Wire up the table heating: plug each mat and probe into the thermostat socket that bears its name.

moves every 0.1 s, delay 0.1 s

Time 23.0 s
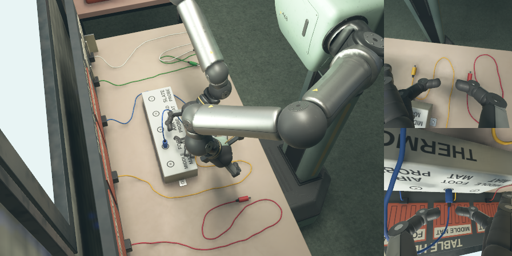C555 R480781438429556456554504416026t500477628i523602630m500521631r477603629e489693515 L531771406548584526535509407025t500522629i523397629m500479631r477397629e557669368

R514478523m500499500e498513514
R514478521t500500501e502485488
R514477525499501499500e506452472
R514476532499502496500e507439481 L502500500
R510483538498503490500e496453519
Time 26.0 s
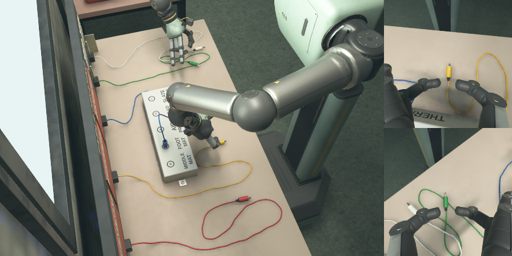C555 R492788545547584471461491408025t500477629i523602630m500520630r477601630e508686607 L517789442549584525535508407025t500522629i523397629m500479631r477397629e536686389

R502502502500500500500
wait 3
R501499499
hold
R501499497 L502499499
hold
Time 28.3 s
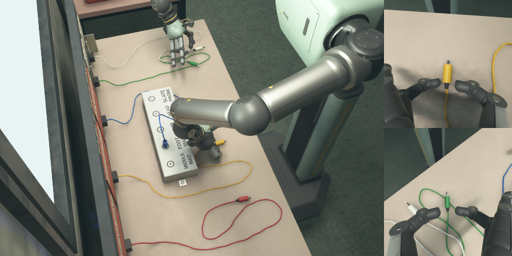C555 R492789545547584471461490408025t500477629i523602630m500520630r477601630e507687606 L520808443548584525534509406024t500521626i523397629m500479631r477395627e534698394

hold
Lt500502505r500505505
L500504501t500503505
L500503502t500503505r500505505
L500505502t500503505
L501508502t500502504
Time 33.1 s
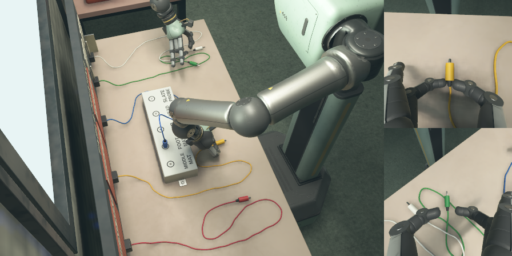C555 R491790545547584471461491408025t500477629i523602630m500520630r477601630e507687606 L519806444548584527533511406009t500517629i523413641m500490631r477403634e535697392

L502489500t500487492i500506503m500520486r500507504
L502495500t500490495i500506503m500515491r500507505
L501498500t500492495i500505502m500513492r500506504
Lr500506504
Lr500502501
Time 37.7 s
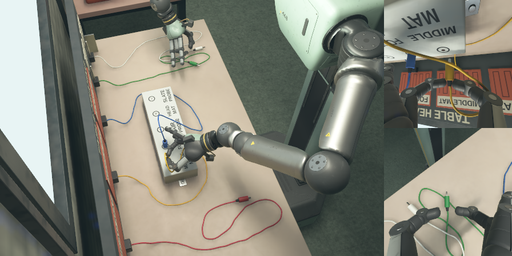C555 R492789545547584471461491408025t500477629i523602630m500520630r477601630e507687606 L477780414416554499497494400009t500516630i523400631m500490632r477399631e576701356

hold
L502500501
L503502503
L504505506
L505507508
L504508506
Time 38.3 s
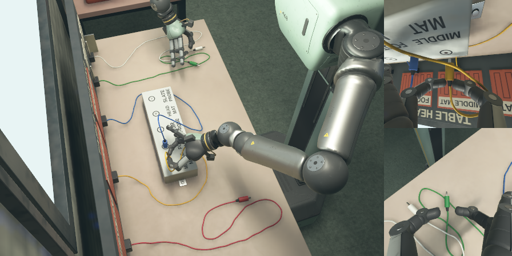C555 R492789545547584471461491408025t500477629i523602630m500520630r477601630e507687606 L478782416416554499497494400009t500516630i523397628m500490632r477396628e575702357

L503507503
L502505501
L502503500
hold
hold
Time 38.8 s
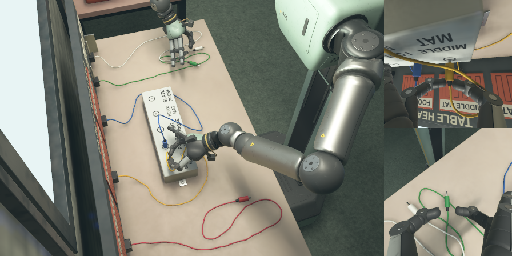C555 R492789545547584471461491408025t500477629i523602630m500520630r477601630e507687606 L478785417416554499497494400009t500516630i523397628m500490632r477396628e574704358

L501501500
hold
hold
L501503499
L501506499
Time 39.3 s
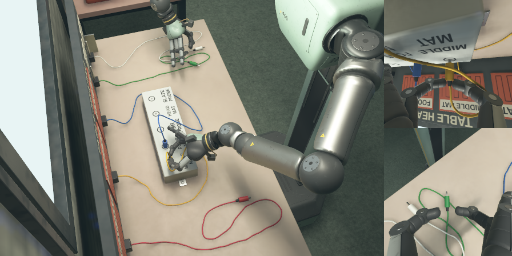C555 R492790545547584471461491408025t500477629i523602630m500520630r477601630e507687606 L478785417416554499497494400009t500516630i523397628m500490632r477396628e574704358

L502509499
L503511498
L503510498
hold
L501506499
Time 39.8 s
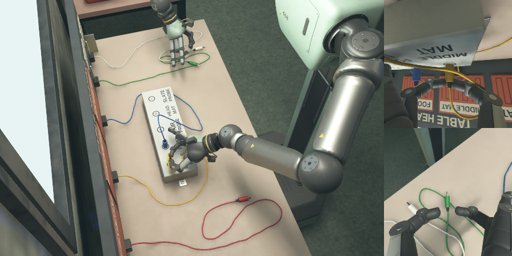C555 R492789545547584471461490408025t500477629i523602630m500520630r477601630e507687606 L479787417416554499497494400009t500516630i523397628m500490632r477396628e574706358

hold
hold
L502502499
L502499499
L502498499
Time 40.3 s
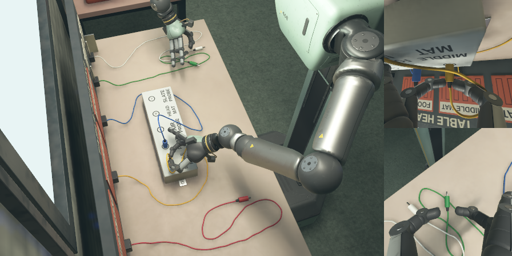C555 R492790545547584471461491408025t500477629i523602630m500520630r477601630e507687606 L478787417416554499497494400009t500516630i523397628m500490632r477396628e574706359

hold
hold
hold
R502502500 Lt500497499m500506495r500501501
R502507499 L500501499t500500499m500494498
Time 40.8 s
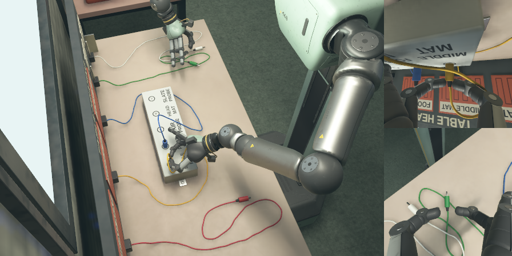C555 R492789545547584471461491408025t500477629i523602630m500520630r477601630e507687606 L479787417416555499497494400009t500516630i523397628m500490632r477396628e574706358

R502517499 Lt500504499m500490497
R502525498501501500500 L502500500t500507499m500487498
R503529499 L506497501t500508499m500491499
R503527499 L510493500t500505500m500497501
R503520499 L518487499t500501500e517499492
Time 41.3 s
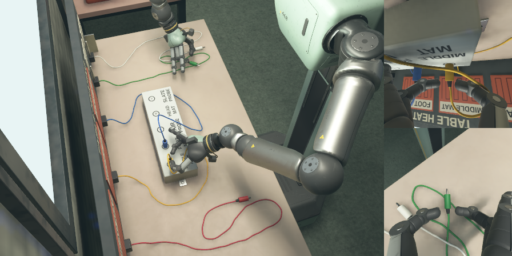C555 R492801545547584472460492409025t500477629i523602630m500520630r477601630e504691603 L480787417416555499497494400027t500522629i523397628m500478629r477397629e574706358

R502513500 L525481497m500502501e528498488
R501506500 L531474491e536490485
R501502499e500506499 L535469484m500501500e543482484
R501500499 L538467481e551479485
L537469481
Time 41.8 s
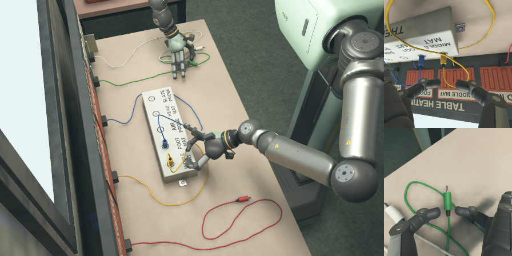C555 R493807544547584472460491409025t500477629i523602630m500520630r477601630e503695601 L494774412416554499497494400025t500522629i523397628m500480630r477397629e591702352

L527476486
L517485491
L507493496
hold
hold
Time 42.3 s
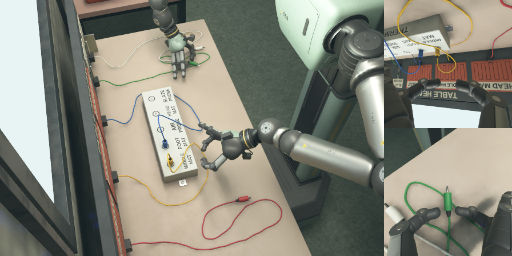C555 R493807544547584472460491409025t500477629i523602630m500520630r477601630e503696601 L505765407416554499497494400025t500522629i523397628m500480630r477397629e611695349

hold
hold
hold
R501500501
hold
hold
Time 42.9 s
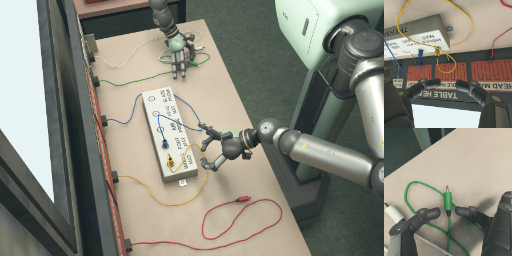C555 R493807544547584472460491409025t500477629i523602630m500520630r477601630e503696601 L505765407416554499497494400025t500522629i523397628m500480630r477397629e610695349

R501499501
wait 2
Rt500503500i500501499m500497500
Rt500505500m500495500
hold
Rt500504500m500495500
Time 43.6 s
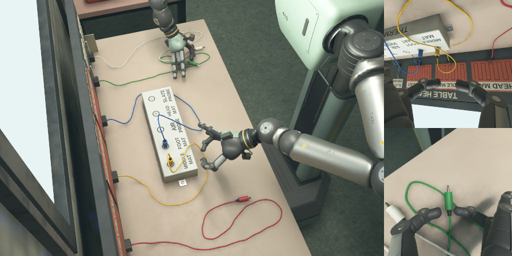C555 R493807545547584472460491409019t500480629i523601631m500517630r477601630e503696601 L504765407416554499497494400025t500522629i523397628m500480630r477397629e610695349

Rt500503500m500495500
Rt500503500m500495500
Rt500504499m500495500
Rt500504499m500495500
Rt500501498m500497498r500501499
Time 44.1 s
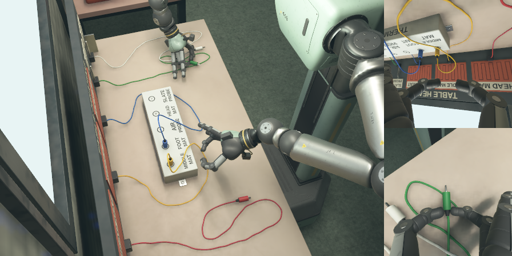C555 R493807545547584472460491409009t500484629i523601631m500511631r477601630e503696601 L504765407416554499497494400025t500522629i523397628m500480630r477397629e610695349

Rt500504497i500499501m500492495r500498501
Rt500507495i500495504m500487491r500495504
Rt500508495i500493506m500487491r500493506
Rt500509494i500493506m500485490r500493506
Rt500511493i500494505m500483488r500493506
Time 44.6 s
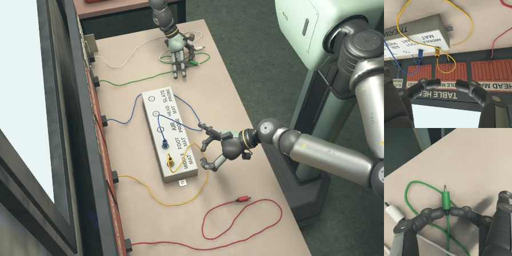C555 R492806545546584471460491409008t500485629i523596635m500510630r477597634e503696601 L504765407416554499497494400025t500522629i523397628m500480630r477397629e610695349

R502499501t500512492i500495504m500481486r500492506
R502496501t500513492m500479485
R502491501t500515491i500497502m500477484
R501484500
R500482499t500514491m500479486r500497502
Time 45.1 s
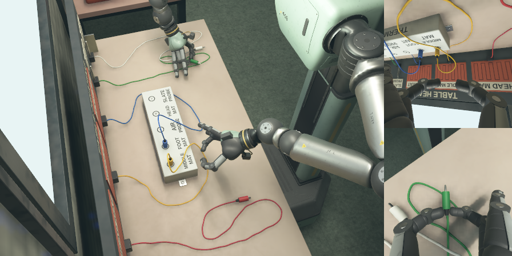C555 R493804545547584471460491409007t500485629i523588641m500510630r477591639e504695602 L504765407416554499497494400025t500522629i523397628m500480630r477397629e610695349

R501486500t500510494m500485491r500497502
R501493500t500507496i500501500m500489494
R501497500r500499500
Ri500501499
Ri500499500m500489493
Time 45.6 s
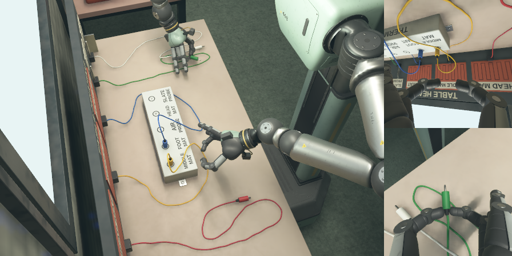C555 R493799545547584472460491409007t500485629i523587641m500510631r477587641e505693604 L505765407416554499497494400025t500522629i523397628m500480630r477397629e610695349

Ri500498501r500497502
R501498500i500496502r500495503 L502499500501500499500
R501496499500500502500 L503499499501500498500
R499488497500498506500i500496502r500498501 L504499499502501495500
R498476494499496511500 L507498497504501490500
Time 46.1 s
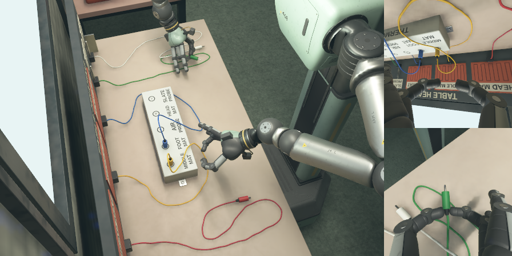C555 R493798544545585472461491409007t500485629i523584643m500510631r477583643e506692604 L505765407417556500497495400025t500522629i523397628m500480630r477397629e611695349

R497468490499494515500i500497501r500499500 L511498494505500485500
R495464487500492518500 L515499491506499481500
R493464484500492519500i500497501 L516500490506499479500
R491466482499492519500i500497501r500497501 L515500489505498478500
R491469480499492519500 L515501489505498478500e479482501
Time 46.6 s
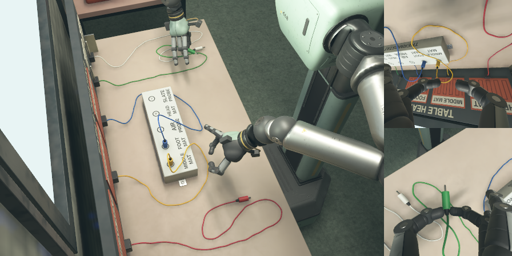C555 R489781538521595475477480405007t500485629i523579644m500510631r477581644e513687612 L512765403438578506497506400025t500522629i523397628m500480630r477397629e611687348

R490473478499491519500 L516502490505498478500e479482502
R489476477499491519500e497490497 L517503491505499478500
R489479476499492519500 L517504491504499479500
R488481475499492520500 L516505491504498479500
R487486474500492519500 L515507491504498479500
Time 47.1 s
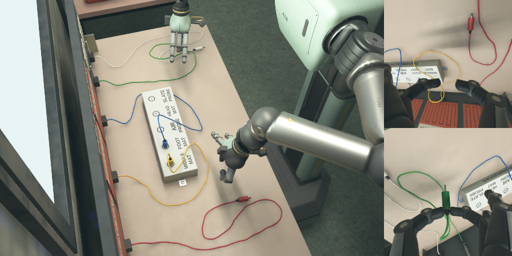C555 R482768526490596474501474403007t500485629i523578645m500510631r477579645e514682612 L521767397472595512504514401025t500522629i523397628m500480630r477397629e602679349

R486488474499492519500 L515509491503498479500
R486491474499492520500 L515511491502498479500
R486494474499492520500t500508496m500487492r500499501 L515512492502498478500
R486497474499492519500t500507496m500489493 L514513493502498479500
R486499474499492520500t500508496m500487492 L513516493501498479500e458497515
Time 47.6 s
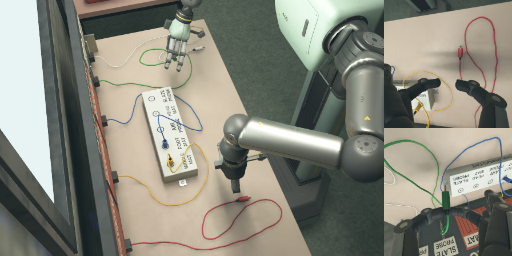C555 R473763511461587469525477406007t500485629i523578645m500510631r477579645e507681606 L530773392511598518514516402025t500522629i523397628m500480630r477397629e588677352

R486502474499492520500r500499500 L512518493501498479500e456494518
R486506475499491520500t500510494m500485490 L510520494501499480500e454501521
R487509477499491519500t500511493m500483488 L509522495500499481500e454508524
R487510478499492519500t500513493m500481487 L509522495499499484500e460507523
R487514480499493517500t500514491m500479485e503537500 L508521496499499490500
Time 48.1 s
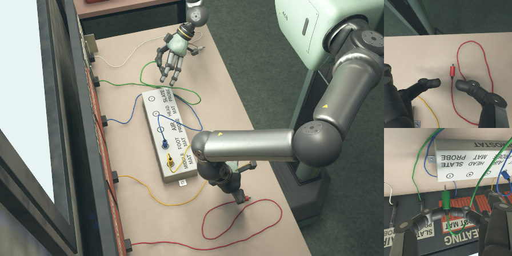C555 R466765498440570461543487411007t500485629i523578645m500510631r477577645e502687600 L535783389542588520522512403025t500522629i523397628m500480630r477397629e565677361

R487515482499494515500t500515490m500477483e504540500 L507517497500500495500
R486519484499496511500e499534491 L505511498500500498500
R487520485499498507500 L503506499
R490519487
R493515491t500516490m500477484
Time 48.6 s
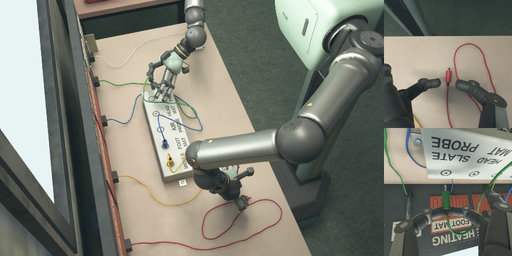C555 R458775487430555455553498415007t500485630i523578645m500510631r477578645e501704596 L538791388551583520524509403025t500522629i523397628m500480630r477397629e558682365

R496509496t500512492i500499501m500482488r500499501
R499503499t500509495i500497501m500487493r500498501
Ri500498501
Ri500499500r500499500
Ri500501500r500501499
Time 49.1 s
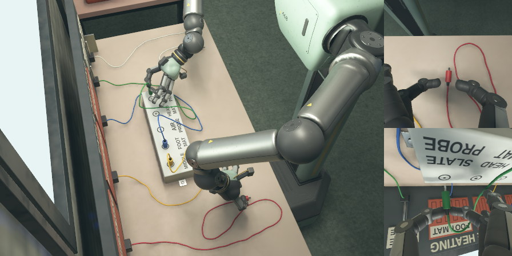C555 R456779485429554455553497415007t500485630i523576646m500510631r477576646e499707592 L538791388551584520523509403025t500522629i523397628m500480630r477397629e558682365

R501500500
hold
hold
L501499501
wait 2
Ri500503499r500503499
Ri500514492r500513493
Ri500514492r500514492
Ri500514492r500514492
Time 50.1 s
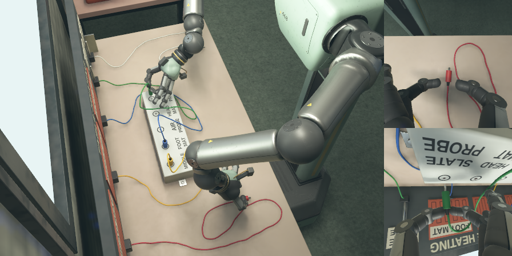C555 R456779485430554454553497415007t500485630i523580644m500510632r477581644e499707592 L538791388551583520523509403025t500522629i523397628m500480630r477397629e558682365

Ri500513491r500513491
Ri500513490r500511492
Rr500510492
hold
hold
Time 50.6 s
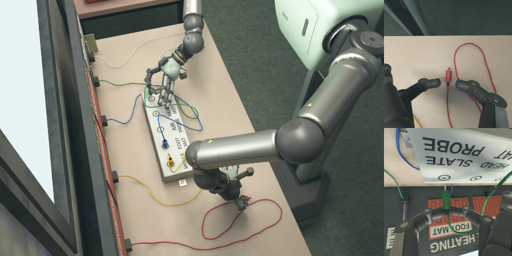C555 R456779485430554454553497415007t500485630i523600632m500510632r477599632e499707592 L538791388551583520523509403025t500522629i523397628m500480630r477397629e558682365

R501502501
R502505501
R502508501
R502509500
R502508500
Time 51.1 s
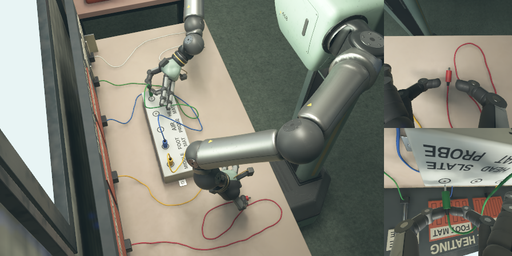C555 R456781485430554455553497415007t500485630i523603629m500510632r477604628e499708592 L538791388551584520523509403025t500522629i523397628m500480630r477397629e558682365

R501506500
R501503501
hold
hold
hold
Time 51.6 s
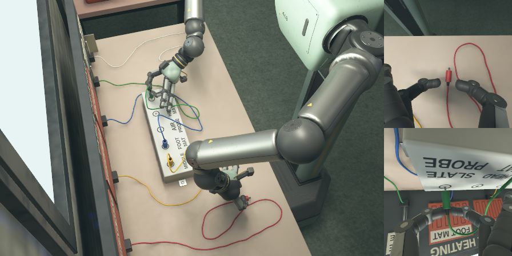C555 R456783485429554454553497415007t500485630i523603629m500510631r477604628e499709591 L538791388551584520523509403025t500522629i523397628m500480630r477397629e558682365

hold
hold
hold
R501504500
R502507500
R502510501
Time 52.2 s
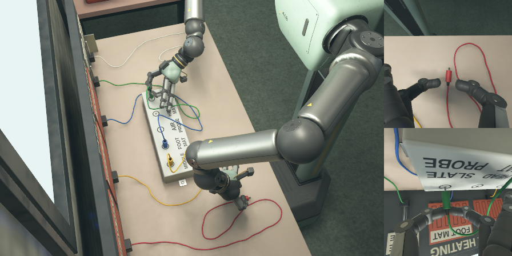C555 R456784485429554454553497415007t500485630i523603629m500510632r477604628e499710591 L538791388551584520523509403025t500522629i523397628m500480630r477397629e558682365

R502510502
R502510502
R501509502
R501507501
hold
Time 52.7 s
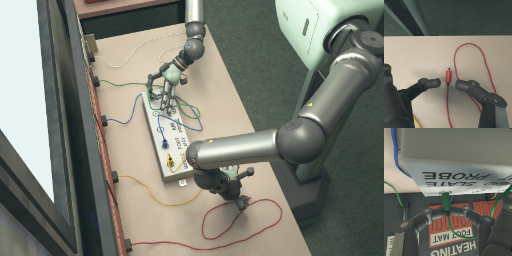C555 R456787485429554454553497415007t500485629i523603629m500510632r477604628e499711590 L538791388551584520523509403025t500522629i523397628m500480630r477397629e558682365

hold
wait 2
R502502501
R502499501
R502498501
hold
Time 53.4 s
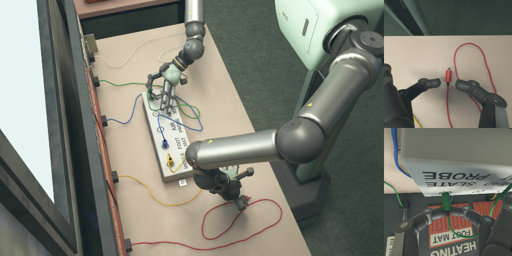C555 R456787485430554454553497415007t500485630i523603629m500510632r477604628e499711590 L538791388551583520523509403025t500522629i523397628m500480630r477397629e558682365

hold
Rt500504498m500493497 L501502501
R501500500t500500499m500499500 L500507501
Rt500499500m500501500 L499517501500501500500
R502500501t500499500e498497498 L499527501
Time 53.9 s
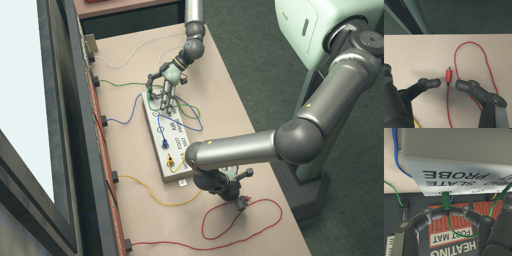C555 R456786485430554454553497415007t500485630i523603629m500510632r477604628e499711590 L538792388551584520524509403025t500522629i523397628m500480630r477397629e557683366

R504499502t500499500m500502500 L499531501
R507495504t500498500 L499529501
R512488508t500494500m500506499 L500521501
R516482513t500492500m500509499r500500501 L501513501
R519475520t500494499 L501507500
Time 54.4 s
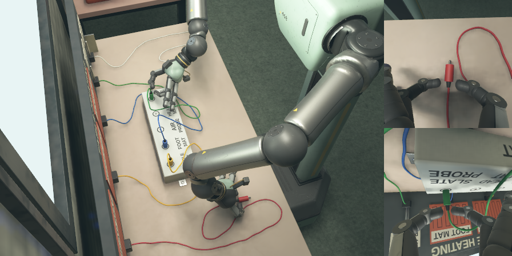C555 R459784487430555455553497415013t500482630i523603629m500513632r477604628e500709592 L537807388552583520523509403025t500522629i523397628m500480630r477397629e553692370

R518469526t500498499r500499501 L501504500
R517466529i500499500
R515467528 Lt500501502
R511474521
R507484512i500501500
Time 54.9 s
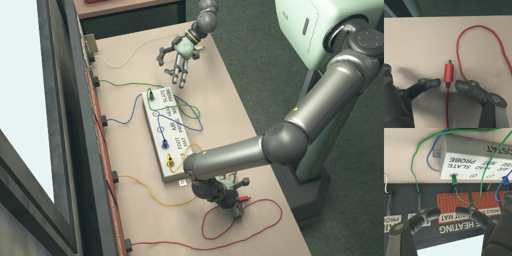C555 R468769501430554454553497415025t500478629i523602629m500521631r477602630e512701609 L537808388551584519523508403024t500521627i523397628m500480630r477397629e552693370

R504493505i500500501 Lt500501503r500501501
Ri500500501
Lt500502503
L501504501
Ri500501499 Lt500503503r500501500
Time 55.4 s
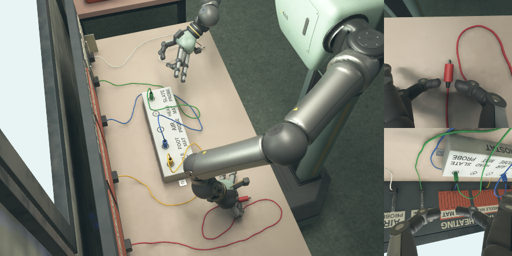C555 R470764504430554454553497415025t500478629i523602630m500521631r477602630e516698613 L537808388551584519523508403024t500521628i523397628m500480630r477397629e552693370

hold
R500500499 L501504501501501500500t500503504r500501501
R500500498 Lr500502502
hold
hold
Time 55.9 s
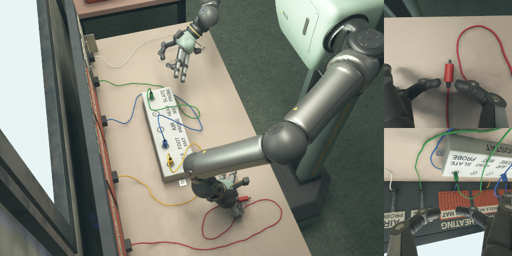C555 R469765504430554454553497415025t500478629i523601630m500521631r477602630e516698613 L537808388552584518523508403024t500522628i523397628m500480630r477397629e552693370

hold
Lt500498501m500503500r500500501
Lt500496500m500505500
hold
Lm500505500r500501501
Lt500497501m500505500
Lm500505500
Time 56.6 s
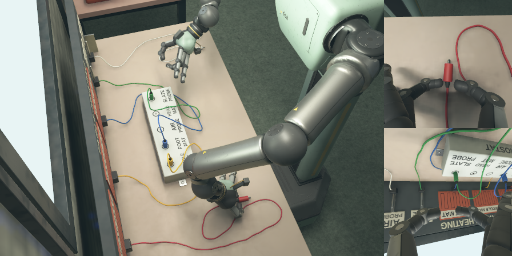C555 R469765504430554454553497415025t500478629i523601630m500521631r477602630e516698613 L537808388551584519523508403018t500520628i523397628m500484630r477397628e552693370

Lt500497501m500505500
Lt500497501m500505500
Lt500497501m500505500
Lt500501501m500501499
R501500500 Lt500495498i500503503m500510494r500503502
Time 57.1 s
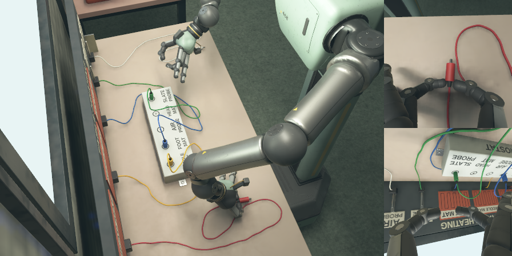C555 R469765504430554454553497415025t500478629i523601630m500521631r477602630e516698613 L537808388551584519522508403010t500518628i523397628m500490631r477396628e552693370

Lt500489495i500505505m500518488r500505505
Lt500485493i500506505m500523483r500507506
Li500506505r500506505
L501502501t500485492i500506505r500506505
R502499502501499498500 L502501501i500506505m500524483r500506505
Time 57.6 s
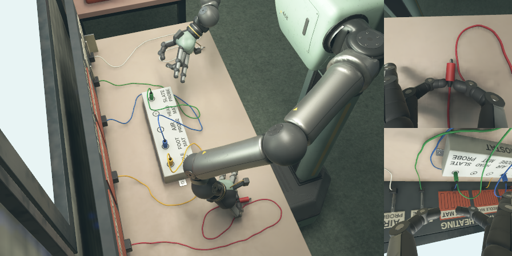C555 R469765504430554454553497415025t500478629i523601630m500521631r477602630e516698613 L537808388551584519522508403010t500518628i523403634m500490631r477398629e552693370

R505499505502499495500e502486504 L502495501500500501500t500484492i500507505r500506505
R508498510503499491500e504481506 L501485502500500502500
R510498517504499487500e506478506 L499475504499500504500t500486493m500522485r500506505
R512499524506500483500e505480505 L496464509498501508500t500490494i500505503m500517489r500506505e516472486
R512499528508500481500 L492457514498501513500t500492496i500505503m500513492r500507505e525466482
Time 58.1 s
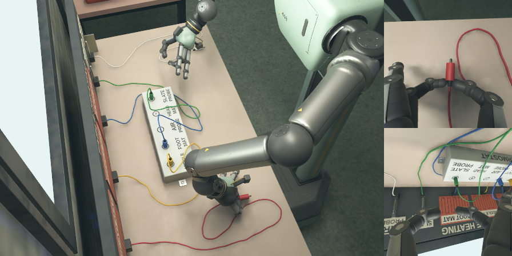C555 R472764508438564455554494416025t500478629i523601630m500521631r477602630e518691616 L536803389548585519522509403009t500517629i523411640m500490632r477404635e556689367

R513499529508500480500 L487454520498501517500r500507505e529467482
R514501530509501480500 L483456525497501519500
R514501530509501480500 L478457529497501520500i500502501r500504503
R514502530509500480500 L477463531497501520500
R514503531509500480500 L475468534497501519500r500501500
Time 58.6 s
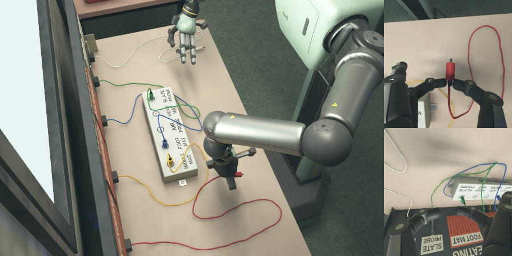C555 R479765524464587467550488414025t500478629i523601630m500521631r477602630e522685619 L527779400520597513517509402009t500517630i523416643m500490632r477412641e570673359

R514504530509500480500 L474472536498502518500i500501500r500499499e496486505
R514505529509500480500 L473476537498502519500e490487509
R514507528509500480500 L472480538497501519500i500502501r500502501
R514508528510500480500 L471483539497501519500i500503501r500504502
R514510527510500481500 L470487539497501519500
